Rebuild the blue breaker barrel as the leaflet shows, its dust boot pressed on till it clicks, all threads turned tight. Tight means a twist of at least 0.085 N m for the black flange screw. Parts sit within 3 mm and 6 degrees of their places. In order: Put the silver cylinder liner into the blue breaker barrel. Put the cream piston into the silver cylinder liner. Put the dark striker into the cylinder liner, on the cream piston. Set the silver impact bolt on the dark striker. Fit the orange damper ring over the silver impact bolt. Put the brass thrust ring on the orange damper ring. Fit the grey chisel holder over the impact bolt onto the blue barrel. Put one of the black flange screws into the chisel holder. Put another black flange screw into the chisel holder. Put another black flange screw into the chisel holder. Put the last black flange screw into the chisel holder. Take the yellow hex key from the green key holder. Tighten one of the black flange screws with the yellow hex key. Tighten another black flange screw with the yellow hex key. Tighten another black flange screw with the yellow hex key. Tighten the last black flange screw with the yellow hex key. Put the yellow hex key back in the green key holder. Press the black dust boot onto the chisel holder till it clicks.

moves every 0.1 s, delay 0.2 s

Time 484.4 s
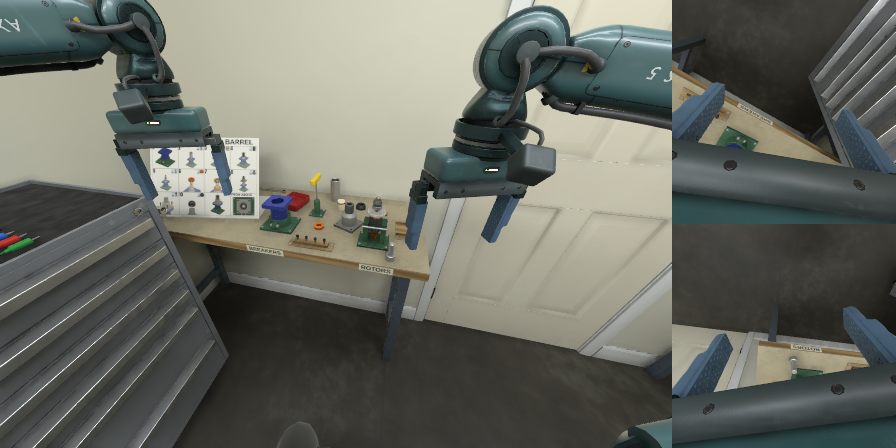C534 R541551317499600499401499487110e609510288 L438543338500600501401500486110e400500275 E492533

hold
R500498500 L500498500
R500492500e500492500 L500492500e500492500
R500484500e500483500 L500484500e500483500
R500477500e500477500 L500476500e500477500
R500473500e499476500 L500473500e501476500
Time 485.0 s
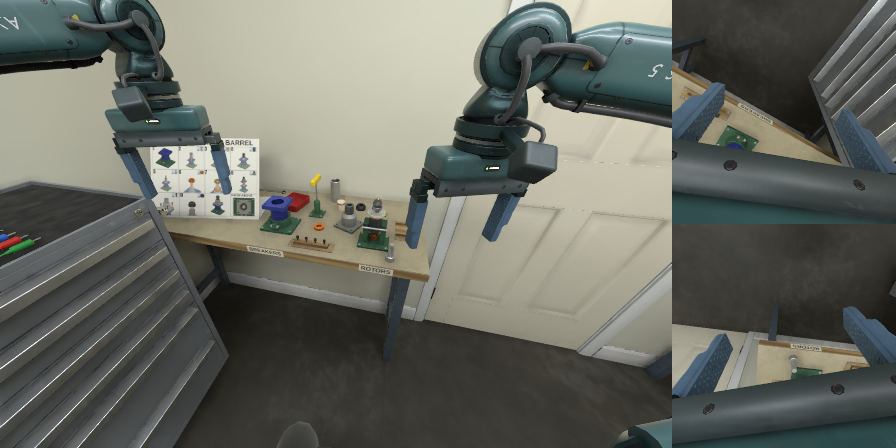C534 R541551317499600499401499487110e609510287 L438542338500600501401500486110e400500275 E492533

R500473500e499477500 L500474500e501477500
R500477500e500478500 L500477500e500478500
R500478500e500478500 L500478500e500478500
R500479500e500478500 L500479500e500478500
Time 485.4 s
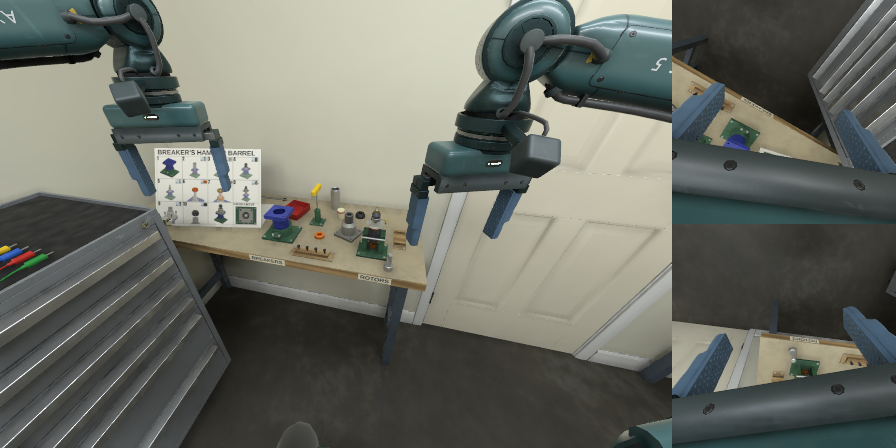C534 R541549317499600500401499487110e608511288 L438541338500600501401500486110e400501275 E492533

R500479500e500478500 L500479500e500479500
R500480500e500479500 L500480500e500479500
R500484500e501481500 L500484500e498480500
R500492500e501488500 Le498488500
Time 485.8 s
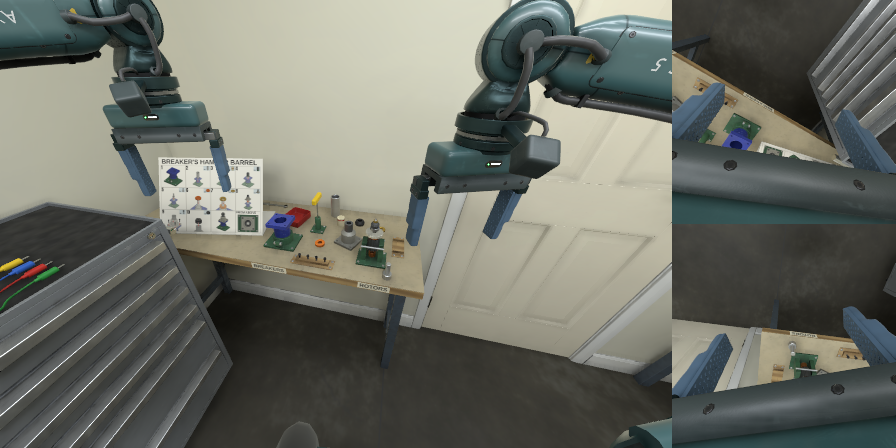C534 R541549317499600499401499487110e608509287 L438541338500600501401500486110e400500275 E492533

L500499500
hold
hold
hold
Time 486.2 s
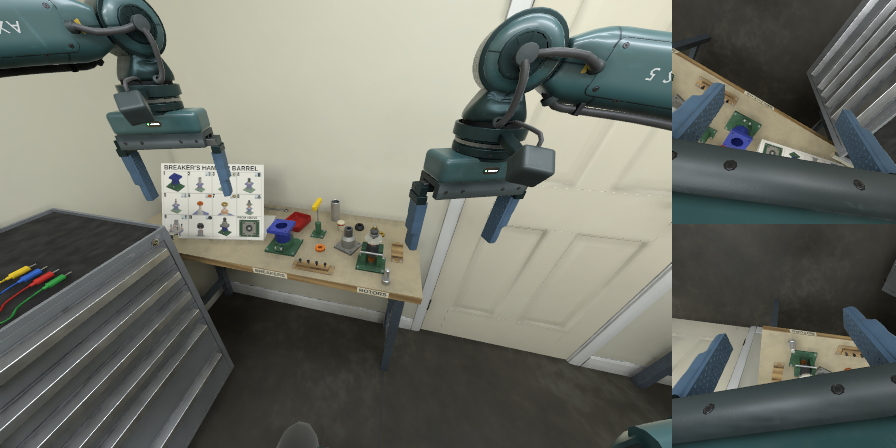C534 R541551317499600499401499487110e609510287 L438543338500600501401500486110e400500275 E492533

hold
B503502499
B510505497
B519509495
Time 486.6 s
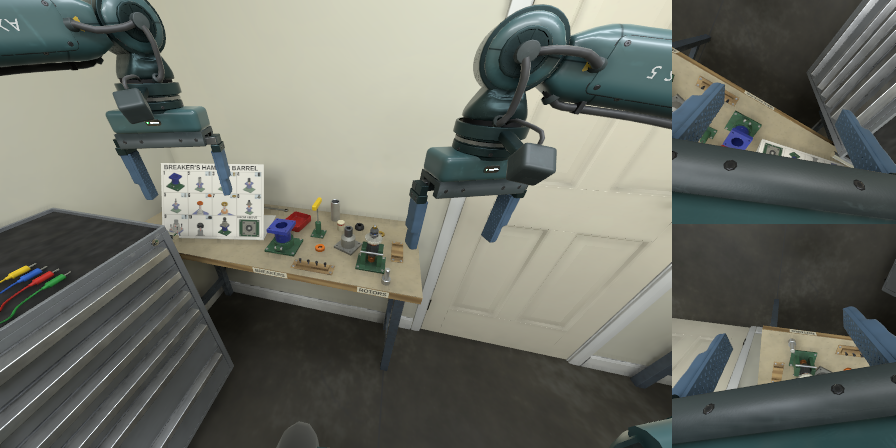C533 R541551317499600500401499487110e609510288 L438542338500600501401500486110e400500275 E492533

B527513493
B535517490
B542520488
B548523486
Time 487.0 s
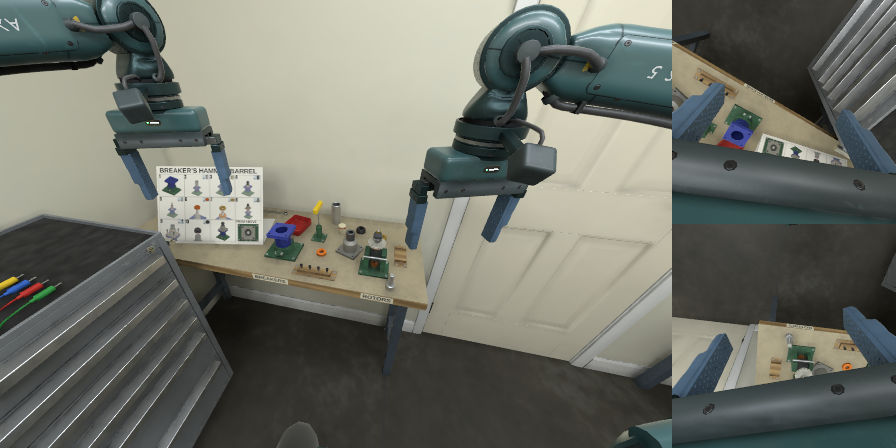C533 R541551317499600500401499487110e610510286 L438542338500600501401500486110e401500273 E492533

B553525485
B558527484
B561529483
B564530482
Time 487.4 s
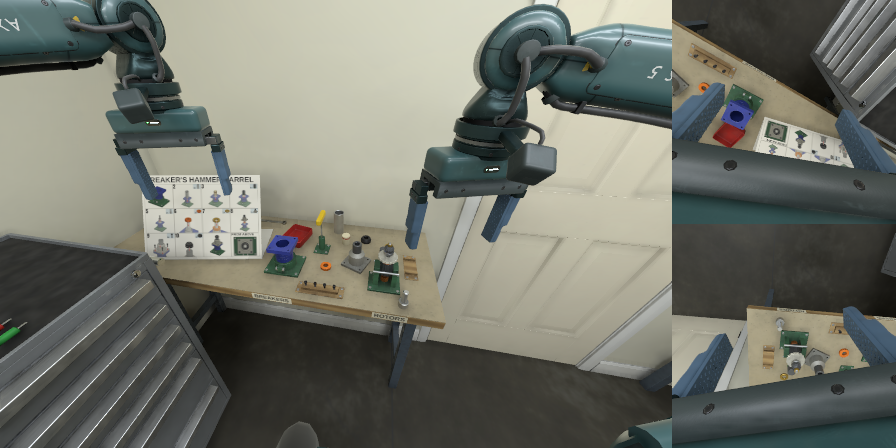C533 R541551317499600500401499487110e610510285 L438542338500600501401500486110e401500271 E492533

B565530481
B565530481
B563530482
B561529483
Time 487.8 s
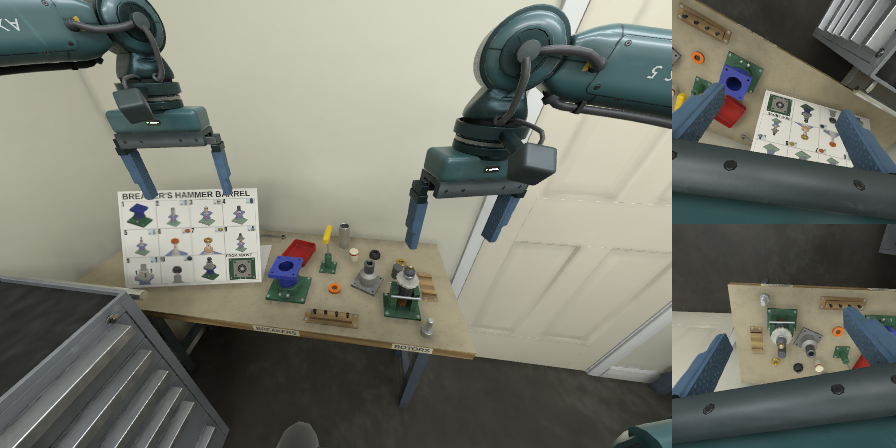C534 R541551317499600499401499487110e609510287 L438542338500600501401500486110e400500275 E492533

B558528484
B553525485
B548523486
B541519488
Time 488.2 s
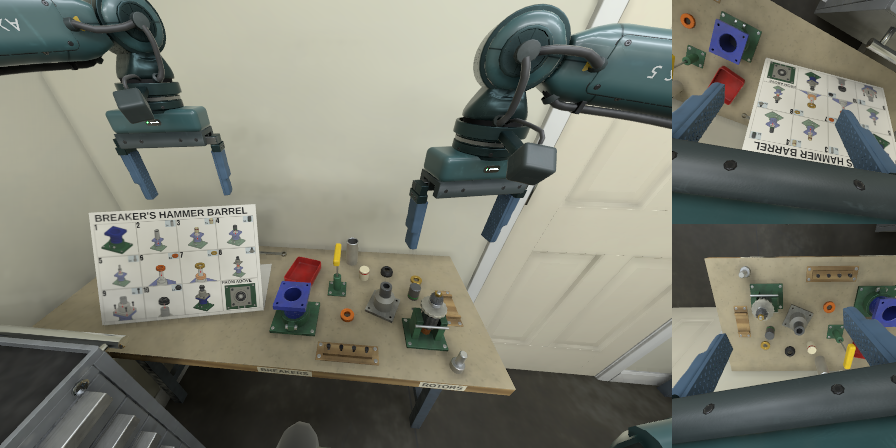C534 R541551317499600499401499487110e610510285 L438543338500600501401500486110e401500272 E492533

B534516490
B527513493
B518509495
B510505497
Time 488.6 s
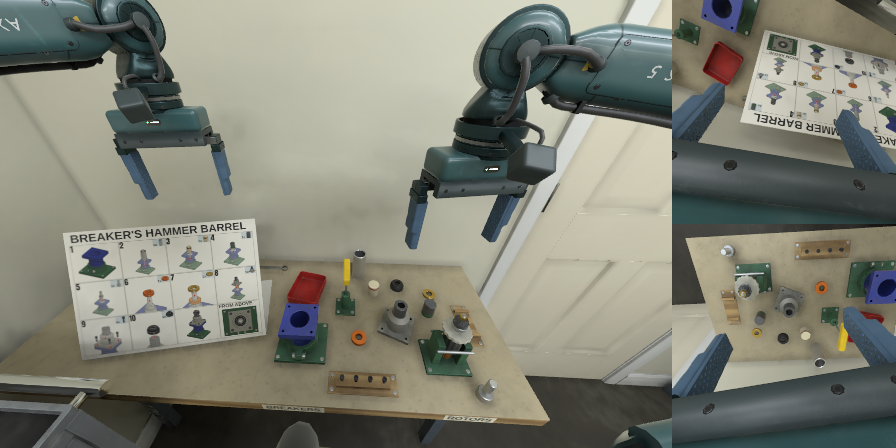C534 R541551317499600499401499487110e609510286 L438543338500600501401500486110e401500273 E492533

hold
hold
hold
hold
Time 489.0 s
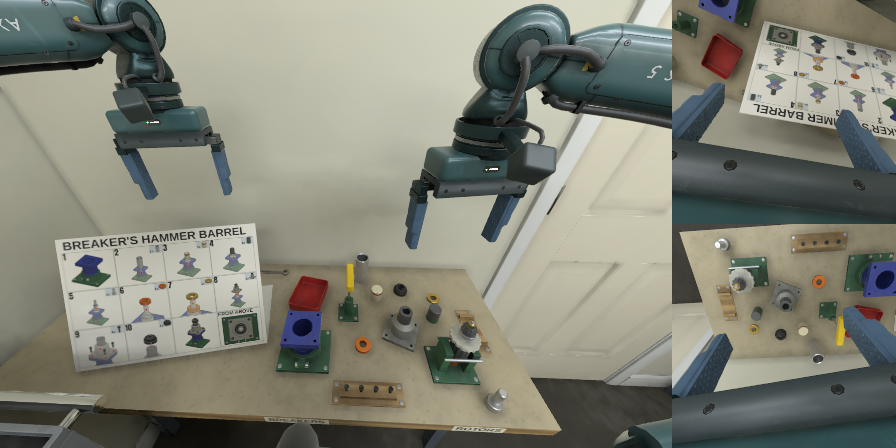C533 R541551317499600499401499487110e609510288 L438542338500600501401500486110e400500275 E492533

hold
E504508
E514530
E526555
E532567
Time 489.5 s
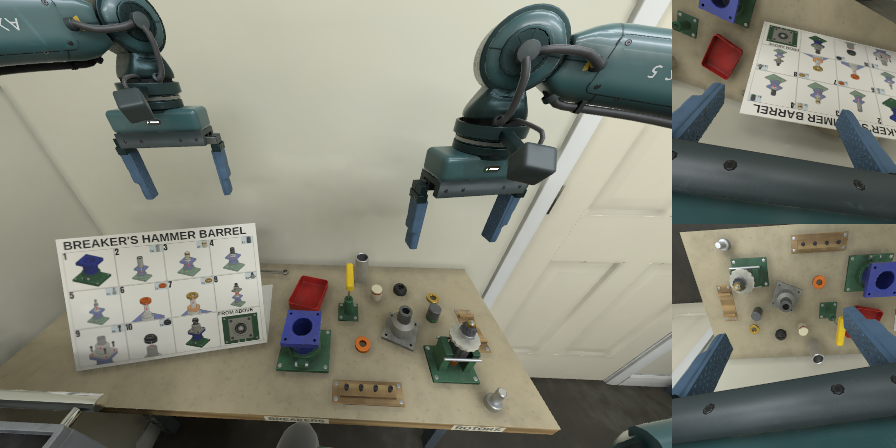C535 R543550316499600500401499488110e610509286 L440542340500600501401500488110e401500277 E493535

E527556
hold
hold
hold
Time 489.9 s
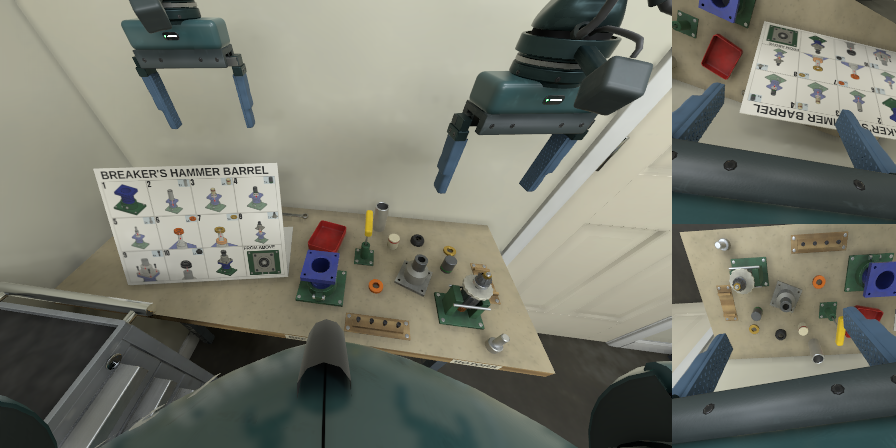C549 R552545313499600500400499500110e615504276 L453537348500600501400500499110e407495290 E500549

hold
hold
hold
R500502502500500500460
R498510513500502500460
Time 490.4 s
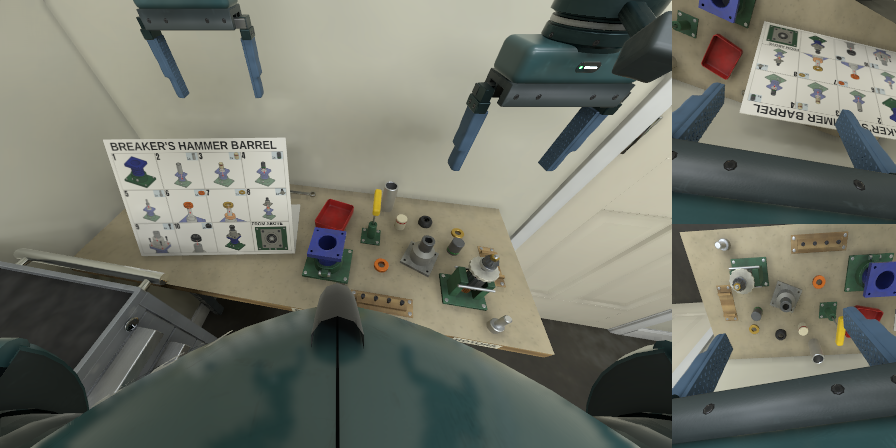C550 R553545313499600500400499501110e616504275 L454537349500600501400500500110e407495291 E500550

R495521525501504500460
R493529536501505500466
R493534541502505500500
R493535543502505499500e483507524
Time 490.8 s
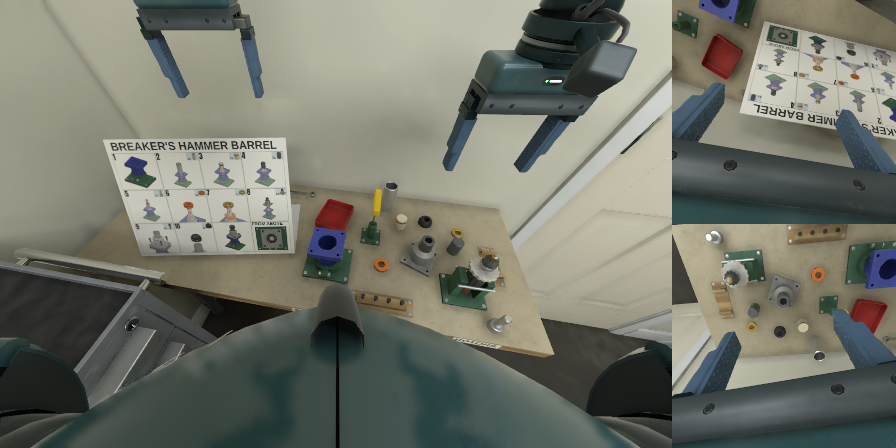C550 R551554324499600500400499506078e613506280 L454537349500600501400500500110e407495291 E500550

R493536544502506499500e480507525
R492535544502506500500e480510525
R492535544503506500500e479513525
R493535544503506500500e476514525
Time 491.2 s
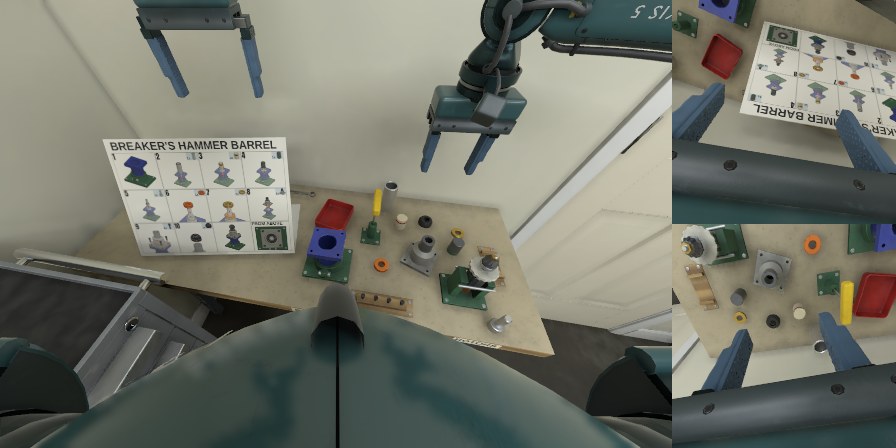C550 R548567340500600502401500514067e605510291 L454536349500600501400500500110e407494291 E500550

R492536544502506499500
R492535544502506499500
R492535544503506500500
R493535544503506500500
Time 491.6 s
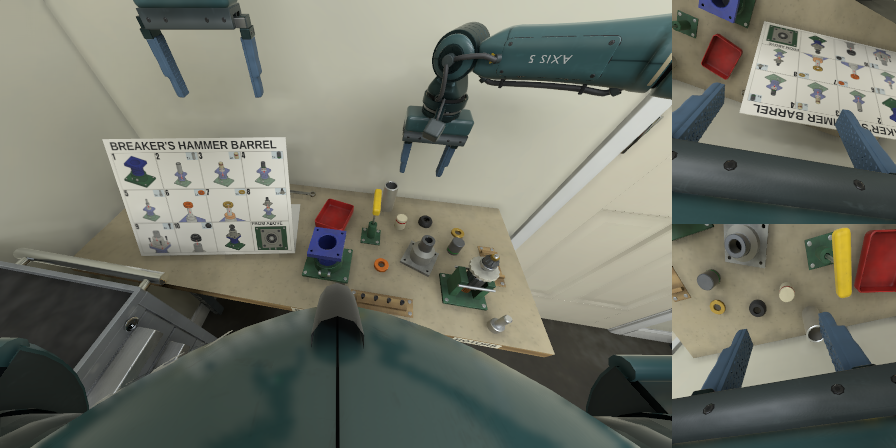C550 R544584361502600505403500524067e594517302 L454536349500600501400500500110e407494291 E500550

R493536542502506500500
R493536538502505499500
R494535533502505499500
R496528522502504500500
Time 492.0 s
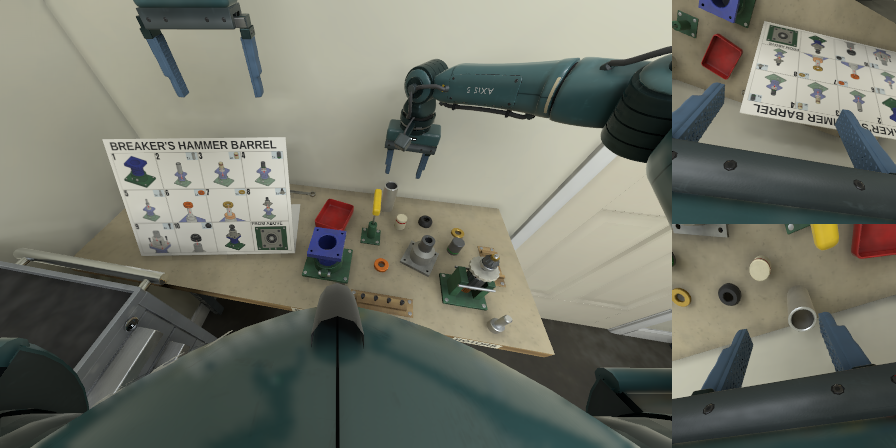C550 R542597376502600506405500531067e579528310 L454536349500600501400500500110e407494291 E500550

R498521511502503500500
R499514505
R499510501
R499505501
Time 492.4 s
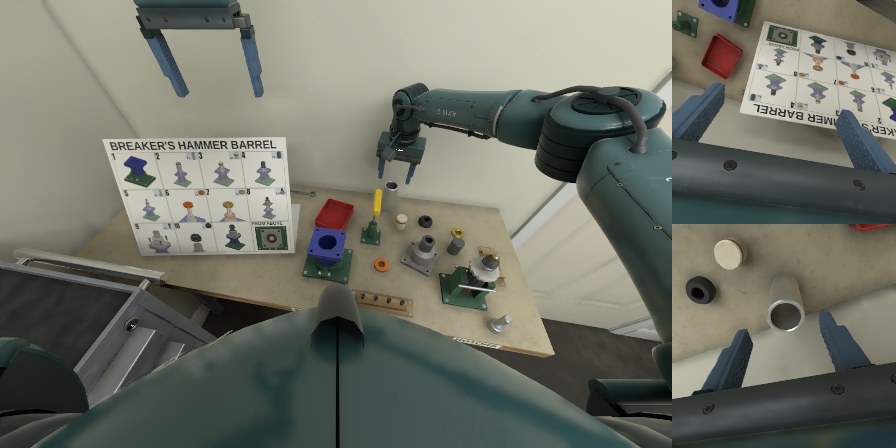C550 R541607382503600508406500535067e572536313 L454536349500600501400500500110e407494291 E500550

R500502500
R500501500
hold
hold
hold
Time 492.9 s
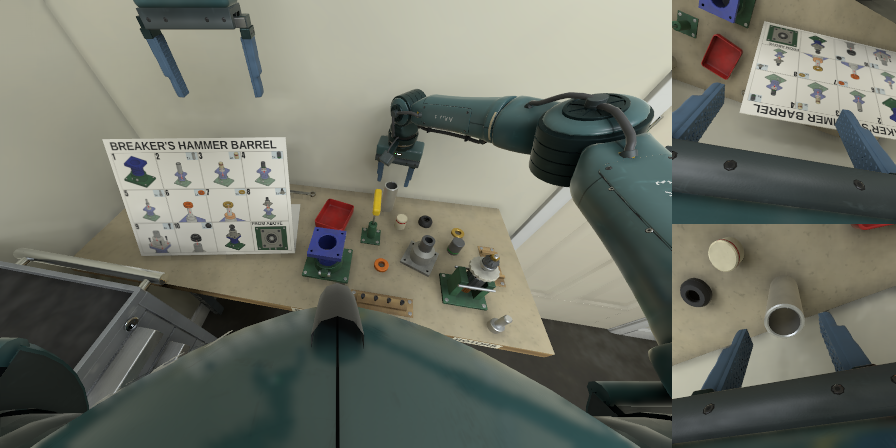C550 R541608382503600508406500535067e571536313 L454536349500600501400500500110e407494291 E500550

R499504500
R498508500
R499514500
R500515500
R500511500
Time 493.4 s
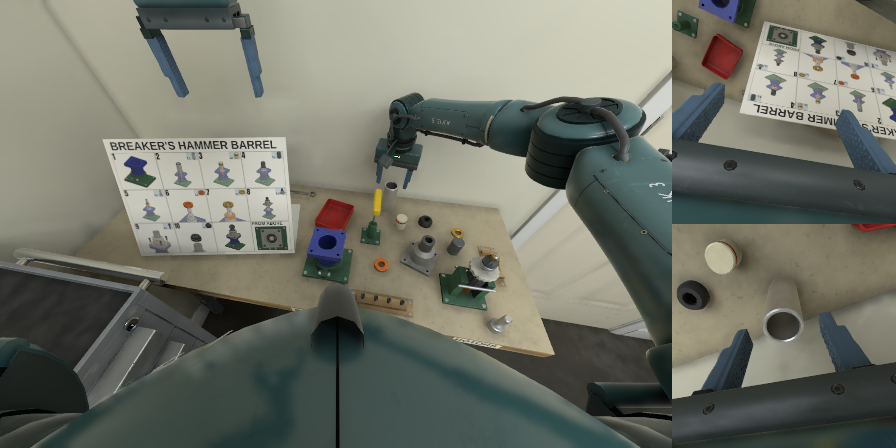C550 R540613382503600508406500535067e570538313 L454536349500600501400500500110e407494291 E500550

hold
hold
hold
R500500500500500500460
R500500500500500500460
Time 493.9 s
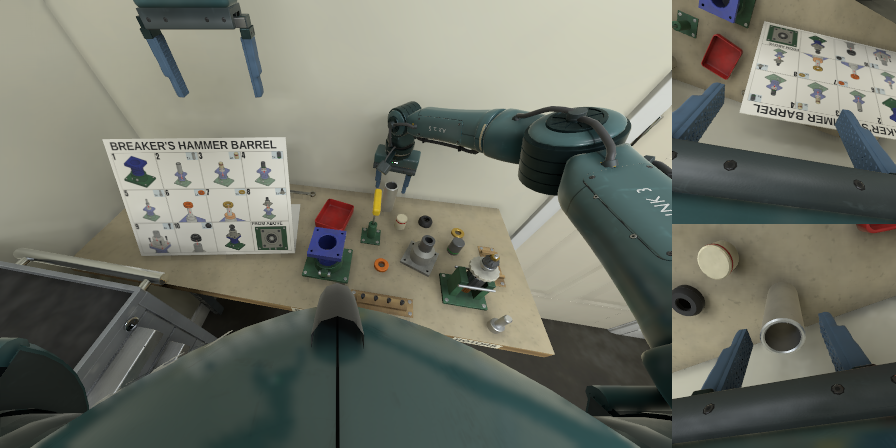C550 R540614382503600508406500535067e570540313 L454536349500600501400500500110e407494291 E500550

R500500500500500500460
R500500500500500500460
R500500500500500500460
R500500500500500500490
